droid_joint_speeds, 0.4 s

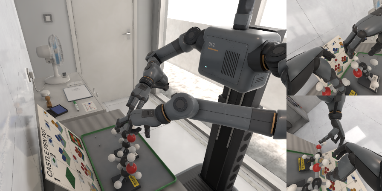R joints 26 54 -52 127 5 -43 37, 545 -43 1046, 50 10 -86, 60 68 43, 56, tips 17 11 124, 27 84 125, 6 83 125, -13 41 66. L joints 48 63 -63 117 38 -33 54, 596 52 1047, 16 -32 -93, -82 48 -30, 94, tips 17 9 123, 28 -100 125, 6 -102 125, -13 -40 67. Torso joints 742. Base. Camera 839 536 1481, -44 -76 -47, -87 49 2

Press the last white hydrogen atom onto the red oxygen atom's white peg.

[-0.25, 0.65, 0.32, 0.17, 0.32, 0.45, 0.02, 0.22, 0.000, -0.006, 0.000, -0.001, 0.006, 0.000, 0.000, 0.005, 0.000, 0.000, 0.000, 0.000, 0.00, 0.01, 0.00, 0.00, 0.01, 0.01, -0.01, 0.02, 0.000, 0.000, 0.000, 0.000, 0.000, 0.000, 0.000, 0.000, 0.000, 0.000, 0.000, 0.000, -0.002, 0.000, 0.000, 0.000]
